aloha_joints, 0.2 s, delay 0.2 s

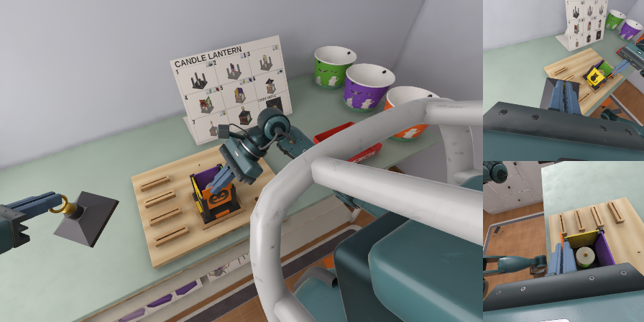R joints 54 15 -36 103 -101 90 -23, 441 42 948, 0 75 -66, 100 0 0, 2. L joints 41 53 10 106 -89 96 -16, 473 339 1065, 59 -59 -55, -70 -71 0, 5. Torso joints 278. Camera 97 124 1428, 61 -28 -74, -45 -89 -3
[0.723, 0.932, 0.179, 1.847, -1.554, 1.671, -0.283, 0.05, 0.946, 0.255, -0.630, 1.806, -1.764, 1.565, -0.409, 0.02, 0.278]

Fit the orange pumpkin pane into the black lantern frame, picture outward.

[0.725, 0.932, 0.177, 1.847, -1.554, 1.671, -0.282, 0.00, 0.877, 0.275, -0.651, 1.812, -1.797, 1.524, -0.463, 0.00, 0.278]
